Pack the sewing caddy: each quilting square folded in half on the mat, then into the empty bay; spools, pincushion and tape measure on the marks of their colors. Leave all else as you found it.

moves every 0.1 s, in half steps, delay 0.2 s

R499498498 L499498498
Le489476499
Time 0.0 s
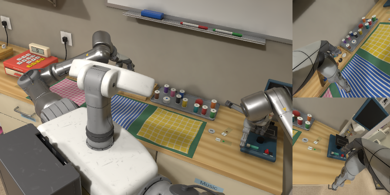C534 R611670446500600500571500571104t509490633i525612635m507613635r489613631e624642349 L483664531500600500429500429104t509510633i525388635m506387635r489387631e390658497

Le476444494
Le466422488
Le469414485
Le471412483
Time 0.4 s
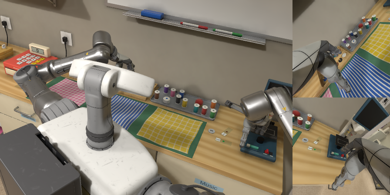C534 R611670446500600500571500571104t509490633i525612635m507613635r489613631e624642349 L483664532500600500429500429104t509510633i525388635m506387635r489387631e385648495

Le477414481
L499498496e482414480
Le491414480
Le495422481
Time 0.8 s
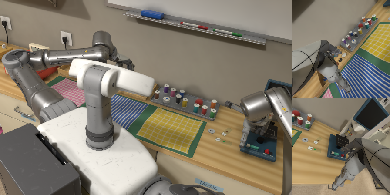C534 R611670446500600500571500571104t509490633i525612635m507613635r489613631e624642349 L483664531500600500429500429104t509510633i525388635m506387635r489387631e380629491

Le500436484
Le503448487
Rt500501500i500499500m500499500r500499500 Lt500499500i500501500m500501500r500501500e506458490
R497500495t501504501i500496501m500496500r500496500 L506500490t501496501i500504501m500505500r500505500
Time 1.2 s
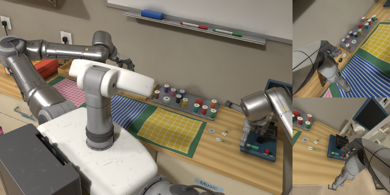C534 R611670446500600500571500571104t509490633i525612635m507613635r489613631e624642349 L483664531500600500429500429104t509510633i525388635m506387635r489387631e379616488

R492504494500498500500t501507501i500493501m500492500r500492500 L515504479500502500500t501493501i500507501m500508500r500508500
R485508491500496500500t501509500i500491500m500490500r500490500 L527508468500504500500t502490500i500510500m500510500r500510500
R479510491500494500500t502510500i500489500m500489500r500489500 L537512459500506500500t502489500i500511500m500510500r500510500
R476512488502494499500t502510500i500491499m500489500r500489500 L545514451502506499500t502490500i500509499m500511500r500511500e551416497
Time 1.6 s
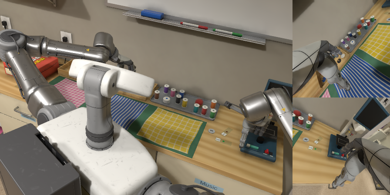C534 R609671445500600500570500572091t510497634i525604636m506605635r489605631e624643349 L487666528500600499428499430091t510503634i525396636m506395635r489395631e382609487

R474514488500494500500t502510500i500491500m500489500r500489500 L550516448502506499500t501491500i500509500m500511500r500511500e560418499
R474514488500494500500t502510500i500490500m500489500r500489500 L551518443499506498500t502490500i500510500m500511500r500511500
R472514489501492502500t502511500i500489500m500489500r500489500 L552518445499506498500t502490500i500511500m500511500r500511500
R472512489501492502500t502510500i500489500m500489500r500489500 L552518445499508498500t502490500i500511500m500511500r500511500
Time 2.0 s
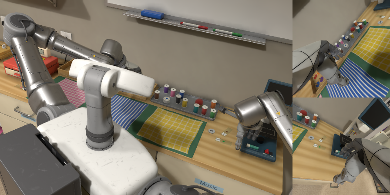C534 R604674443501600500566500575066t512510634i525592636m506591635r489591631e624644348 L497669518499600500425500433066t512490634i525408636m506409635r489408631e394592487

R472512489500494500500t502510500i500494500m500495500r500495500 L552518445499508498500t502490500i500506500m500505500r500505500
R472514489500494500500t500502500i500495500m500495500r500495500 L552518445499508498500t500498500i500505500m500505500r500505500
R472514489500494500500t500502500i500496500m500497500 L552518445499506498500t500498500i500504500m500503500r500503500
R472514489500494500500i500498500m500499500 L552518445499506498500i500501500m500501500
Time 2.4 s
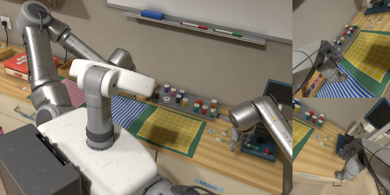C534 R598677441500600500563500578045t514521634i525582636m506582635r489582631e624646347 L509674507499600500422500438045t514479634i525418636m506418635r489418631e408583488

R472514489501492502500t501509499i500495499m500498499 L552518445499506498500t501491499i500505499m500502499
R472512489501492502500t500501500i500499500m500499500 L552518445499508498500t500499500i500501500m500501500
R472512489500494500500t500502500i500498500 L552518445499508498500t500498500i500502500
R472514489500494500500t500498500i500502500 L552518447499506498500t500502500i500499500
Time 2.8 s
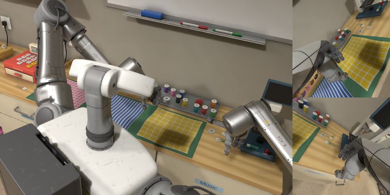C534 R591681439500600500558500582038t514524634i525577635m506579635r489580631e623648346 L521679494499600500418500442038t514476634i525422635m506421635r489421631e424580490

R472514489500494500500t500499500i500501500 L552518447499506498500i500499500e568522522
R472514489500494500500 L552518445500508500500e550562543
R473512491500492500500 L546516453499506498500e531590554
R480508493 L526508473499504498500e514568538
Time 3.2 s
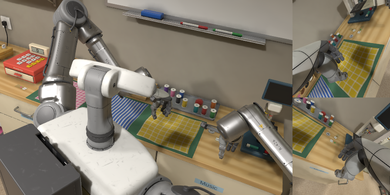C534 R587684437500600500555499584040t514523634i525579635m506579635r489580631e623650346 L532683484499600500416499446039t514477634i525422635m506421635r489421631e439585495

hold
hold
hold
hold
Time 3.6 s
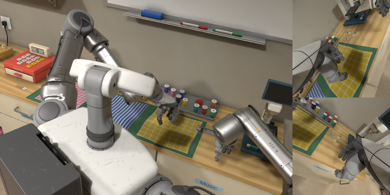C534 R584685436500600500553500585040t514523634i525579635m506579635r489580631e623651346 L535684480500600500415500447039t514477634i525421635m506421635r489421631e440593500

hold
hold
R498498499
hold
hold
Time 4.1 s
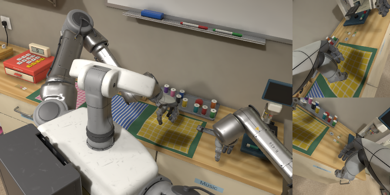C534 R584685436500600500553500585040t514523634i525579635m506579635r489580631e623651346 L535684480500600500415500447039t514477634i525421635m506421635r489421631e440593500

hold
B501499507
B502496521
B503492537
B504489551
B505487561
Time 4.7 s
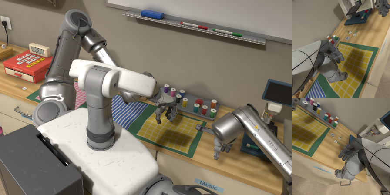C534 R582685440500600500549500587040t514523634i525579635m506579635r489580631e626651355 L531684482500600500417500444039t514477634i525421635m506421635r489421631e434593497

B506486567
B506486567
B506487562
B505489552
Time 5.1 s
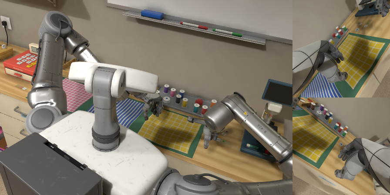C534 R570685459500600500530500595040t514523634i525579635m506579635r489580631e630651382 L512684490500600500431500428039t514477634i525421635m506421635r489421631e415593485

B503492538
B501496521
hold
hold
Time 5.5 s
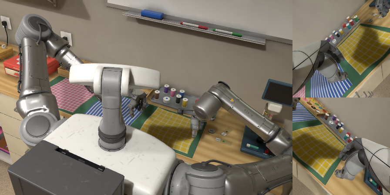C534 R562685469500600500519500598040t514523634i525579635m506579635r489580631e630651399 L500684492500600500440500420039t514477634i525421635m506421635r489421631e404593476

R499498498
hold
hold
hold
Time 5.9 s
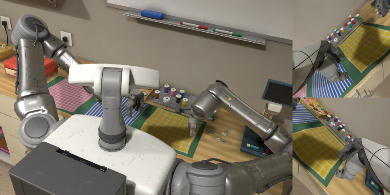C534 R562685469500600500519500598040t514523634i525579635m506579635r489580631e630651399 L500684492500600500440500420039t514477634i525421635m506421635r489421631e404593476

L498498499
L494498502
L485498506498498499500
L476496510498496499500e480492489
L464494513497494497500e472486480
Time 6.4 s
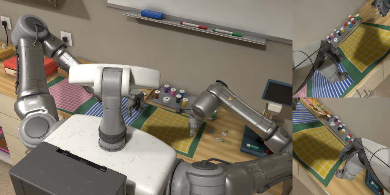C534 R562685469500600500519500598040t514523634i525579635m506579635r489580631e630651399 L499684493500600500440500420039t514477634i525421635m506421635r489421631e403593476

L455492516495494495500e460486475
L445492520492492494500e453490471
L439492520491492490500e443492465
L435492519488490487500e436496459
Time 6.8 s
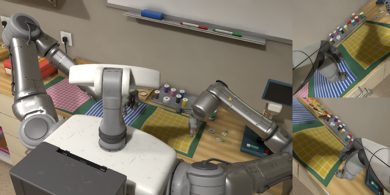C534 R562685469500600500519500598040t514523634i525579635m506579635r489580631e630651399 L491683496503600496443499418039t514477634i525421635m506421635r489421631e394591470

L430490516487490483500e430502452
L428492510486488479500e424512447
L429492506487488474500e421522444
L431492505487488472500e421532444
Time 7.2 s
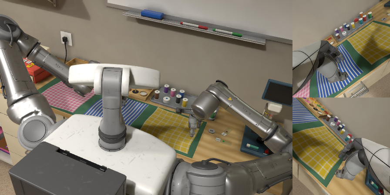C534 R562685469500600500519500598040t514523634i525579635m506579635r489580631e630651399 L477681500515598488449498414039t514477634i525421635m506421635r489421631e378592460

L437494506489486472500e424542445
L444498508493484475500e434550451
L452502513497484482500e446556460
L459506517499484490500e458558472
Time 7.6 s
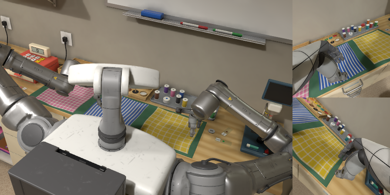C534 R562685469500600500519500598040t514523634i525579635m506579635r489580631e630651399 L464680501537591482457500409040t514477634i525421635m506421635r489421631e360602447

L465512517501484496500e466560482
L473516517502484499500e473566492
L486518516502486501500e482568503
L499524511501488502500e491570513
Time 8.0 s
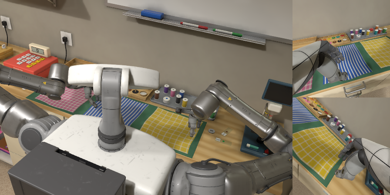C534 R562685469500600500519500598040t514523634i525579635m506579635r489580631e630651399 L456682506545588487469502405040t514477634i525421635m506421635r489421631e352616442

L514526507499492502500
L530526503499496502500
L543528497497500503500e518578545
L554526492497504503500e528572551
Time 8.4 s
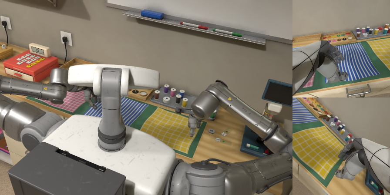C534 R561685469500600500519500598040t514523634i525579635m506579635r489580631e630651399 L457688509545589490476501403040t514477634i525421635m506421635r489421631e351632447

L565522489497508505500e541566562
L573520485500510508500e548560566
L577514480501512510500e557548570
L580512475501514510500e564536572
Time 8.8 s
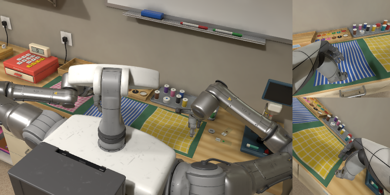C534 R562685469500600500519500598040t514523634i525579635m506579635r489580631e630651399 L471695507541590486471498404040t514477634i525421635m506421635r489421631e359646459

L580506473503518512500e568526571
L575502472505518513500e571516568
L571500471508518514500e572508564
L565498471508518516500e574494561
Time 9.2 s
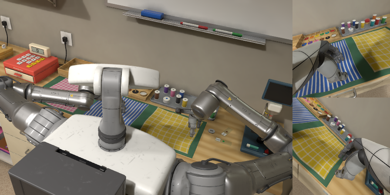C534 R562685469500600500519500598040t514523634i525579635m506579635r489580631e630651399 L486697503532593483462497408040t514477634i525421635m506421635r489421631e373652474

L558496470510518516500e574490555
L551494472510516516500e568486548
L545492474512516515500e565480543
L538492478512514515500e561474538
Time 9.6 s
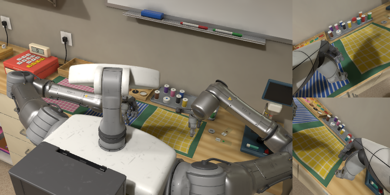C534 R562685469500600500519500598040t514523634i525579635m506579635r489580631e630651399 L500697496517598487449498414040t514477634i525421635m506421635r489421631e389650486

L532492479512512513500e556478531
L527492483509510512500e548482525
L521494486509510510500e542478520
L516494490509508510500e533482516
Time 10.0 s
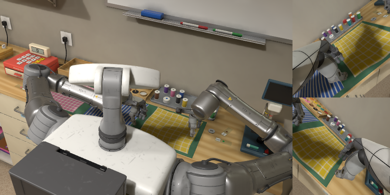C534 R562685469500600500519500598040t514523634i525579635m506579635r489580631e630651399 L506696493507600494442499418040t514477634i525421635m506421635r489421631e401645493

L510494491508506506500e530486511
L507494494505504505500
L503498495
hold
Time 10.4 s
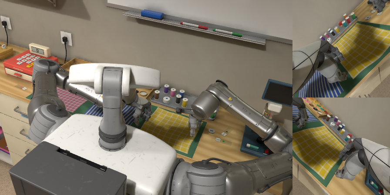C534 R562685469500600500519500598040t514523634i525579635m506579635r489580631e630651399 L509695491501600500438500421040t514477634i525421635m506421635r489421631e407642495

hold
L499498498
hold
hold
L499496496
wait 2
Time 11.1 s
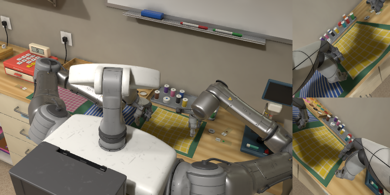C534 R562685469500600500519500598040t514523634i525579635m506579635r489580631e630651399 L509695491500600500438500422040t514477634i525421635m506421635r489421631e407642495

R499500498
R495506497 L499500498
R493514498500498500500 L501502498
R489524497500496500500 L505504495
